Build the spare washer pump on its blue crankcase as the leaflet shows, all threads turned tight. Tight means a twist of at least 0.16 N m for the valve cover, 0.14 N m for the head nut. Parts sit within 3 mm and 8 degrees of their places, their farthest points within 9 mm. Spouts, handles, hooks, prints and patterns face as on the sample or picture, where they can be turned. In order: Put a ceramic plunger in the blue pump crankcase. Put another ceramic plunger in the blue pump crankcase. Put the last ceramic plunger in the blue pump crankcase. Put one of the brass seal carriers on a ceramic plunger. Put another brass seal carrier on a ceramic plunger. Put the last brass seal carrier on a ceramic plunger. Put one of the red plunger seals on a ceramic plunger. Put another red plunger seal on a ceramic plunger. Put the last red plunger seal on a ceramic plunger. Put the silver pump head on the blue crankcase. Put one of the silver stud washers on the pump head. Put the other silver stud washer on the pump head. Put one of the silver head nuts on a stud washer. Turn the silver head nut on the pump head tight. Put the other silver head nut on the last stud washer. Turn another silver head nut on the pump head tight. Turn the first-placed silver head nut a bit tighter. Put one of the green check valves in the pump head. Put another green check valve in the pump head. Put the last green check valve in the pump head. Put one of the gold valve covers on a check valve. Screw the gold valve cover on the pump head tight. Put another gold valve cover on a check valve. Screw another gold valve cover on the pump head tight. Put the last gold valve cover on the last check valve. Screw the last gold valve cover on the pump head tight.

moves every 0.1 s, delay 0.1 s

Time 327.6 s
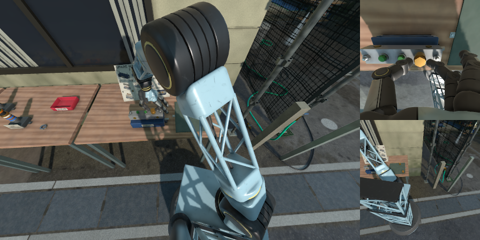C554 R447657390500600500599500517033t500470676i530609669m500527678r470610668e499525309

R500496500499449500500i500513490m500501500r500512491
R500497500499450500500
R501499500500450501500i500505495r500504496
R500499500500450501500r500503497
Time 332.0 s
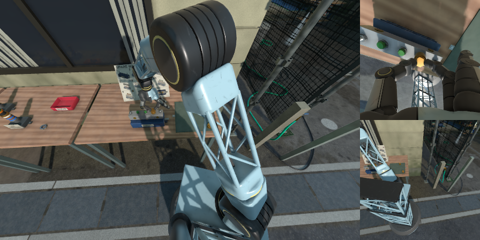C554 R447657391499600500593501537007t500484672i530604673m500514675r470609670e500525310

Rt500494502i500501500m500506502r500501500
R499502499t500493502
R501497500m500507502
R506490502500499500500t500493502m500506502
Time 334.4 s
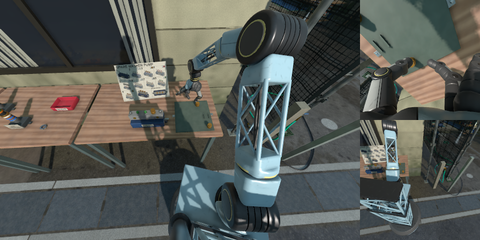C554 R525673430500600500406500534036t500470676i530624657m500529678r470625657e557537342

R527524514500486500500
R516518508500494500500
R506510503
hold
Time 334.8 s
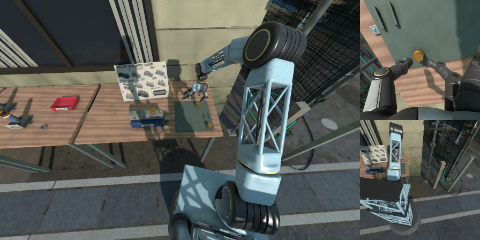C554 R533681434500600499402500521036t500470676i530624657m500529678r470625657e563542347

R500500500
hold
hold
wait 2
R500505499
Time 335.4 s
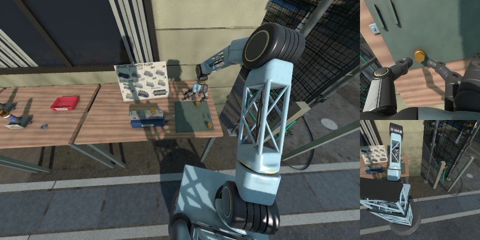C554 R533681434500600500402500522036t500470676i530624657m500529678r470625657e563542347

R501511499
R501514499
R500512500t500502500m500498500
R500508499t500505500m500495500
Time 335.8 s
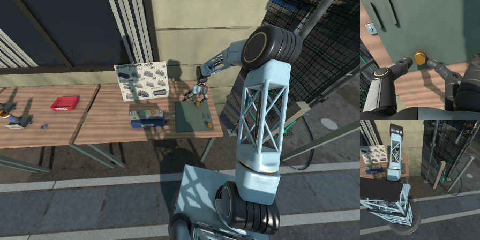C554 R533686434500600500402500522036t500470676i530624657m500529678r470625657e563544349

R500506499m500495500
Rt500505500m500495500
Rt500505500m500495500
Rt500505500m500499500
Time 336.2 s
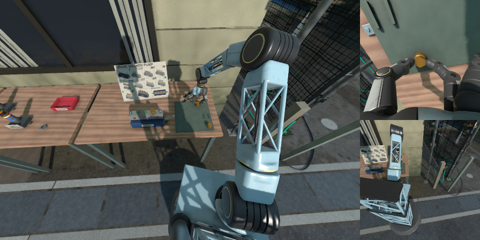C554 R533687434500600500402500522025t500475676i530624657m500523678r470625657e563545350

Rt500501500m500498499
Rt500505498i500498501m500489496r500497503
Rt500511496i500495505m500480493r500493506
Rt500515494i500493506m500476490r500493506
Ri500492506r500492506
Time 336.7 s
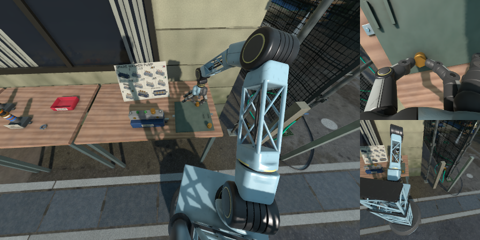C554 R533687434500600500402500522021t500476676i530620661m500521678r470619661e563545350

Rt500515494i500492506m500477491r500492506
R499496500i500492506r500492506
R499490500i500492505r500492505
R493480497500499500500i500492505r500492505
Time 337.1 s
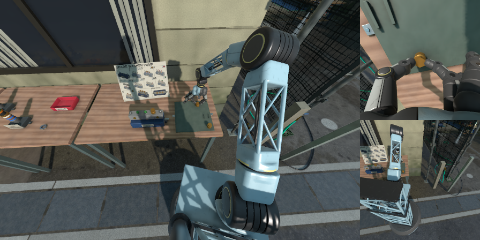C554 R533686434500600500402500521021t500477675i530610668m500521678r470610668e562544349

R483471492500497500500i500492505r500492505
R471465487500490500500i500492505r500492505
R462464484500480500500r500492504
R458468481500470500500
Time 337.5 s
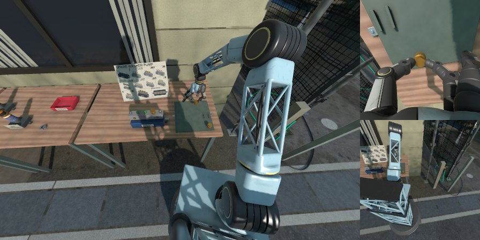C554 R523673430500600500400500508021t500477675i530601674m500521678r470600674e560537343

R456473480500464500500
R456475480500462500500r500497501
R456477481500461500500
R455478481499461500500
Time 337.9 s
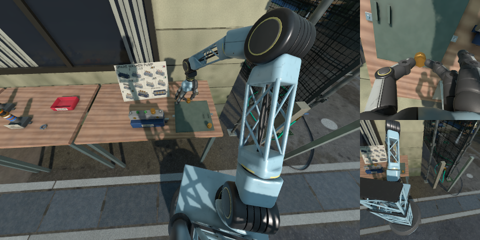C554 R507664422500600501407501463021t500477675i530599675m500521678r470596676e557532338

R454480480499461501500
R454481480499461501500
R454482479500461501500
R454483479500461500500
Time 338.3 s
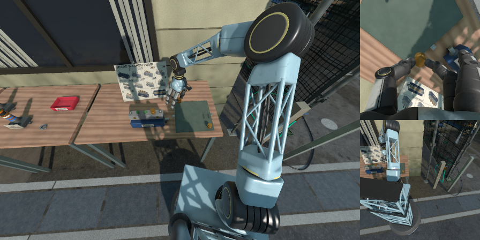C554 R489656414500600500441500420021t500477675i530599675m500521678r470595676e555532337

R453485479500461500500
R453486479500461501500
R453487479500461501500
R453488479500461501500e490511512
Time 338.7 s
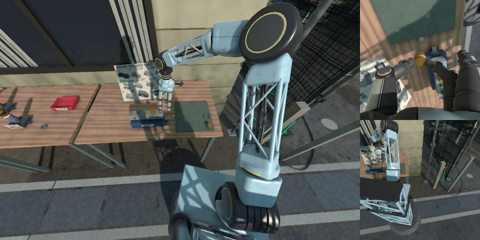C554 R470650406500600501492501400021t500477675i530599675m500521678r470595676e551533339

R451489479499461500500
R451492479499462500500
R450495478500463500500
R451500478500470501500
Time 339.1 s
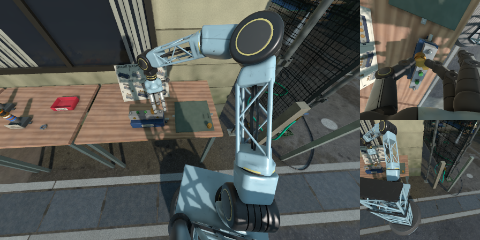C554 R450646397501600500545500411021t500477675i530599675m500521678r470595676e544539345

R455507480500479501500
R466513485500489501500
R480515490
R493511496
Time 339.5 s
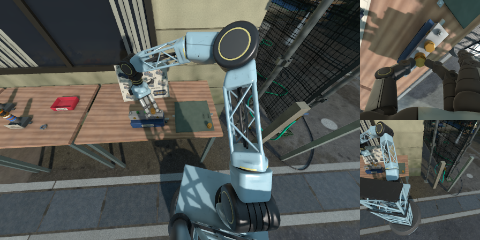C554 R434650390500600500567500426021t500477675i530599675m500521678r470595676e535544348

R499505499
hold
hold
hold
